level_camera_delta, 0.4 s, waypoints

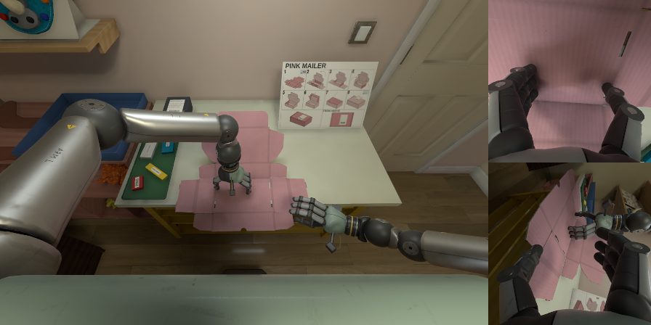R 179 638 237, -89 29 36, -27 -96 12, 84, tips 0 -54 145, 23 49 146, 0 48 146, -23 49 146. L -45 691 365, 1 100 -1, -100 1 -2, 106, tips 0 63 145, 23 -58 147, 0 -61 147, -23 -61 146. Base. Head 0 55. Camera 710, 0 82 57, 100 0 0

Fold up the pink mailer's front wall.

R484516449499510496479t500514500i500492500m500492500r500492500 L500512499501500500498t500498502i500496499m500500500r500500500 B500500500 E499500
